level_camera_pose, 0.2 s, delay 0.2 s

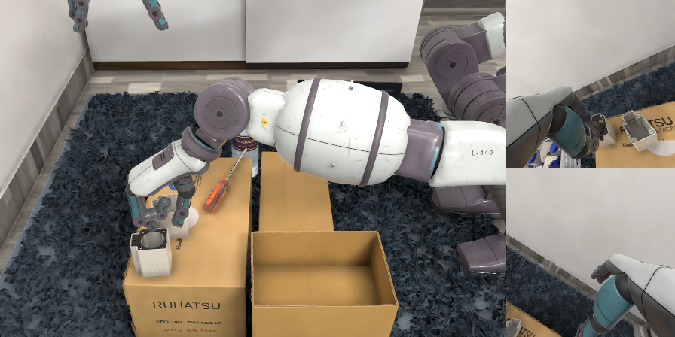R -235 341 843, 0 100 0, -100 0 -1, 119, tips 21 -13 152, 30 130 154, 6 130 155. L -155 607 614, 0 100 0, 96 0 27, 10, tips 21 -36 153, 23 -79 155, 9 -54 93. Camera 925, 0 62 78, 100 0 0
R441585461500600500400500499119t500500500i500500500m500500500 L461652404500600500596500527010t500500500i500500500m500500500

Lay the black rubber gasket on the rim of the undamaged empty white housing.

L460656404500600500596500527011
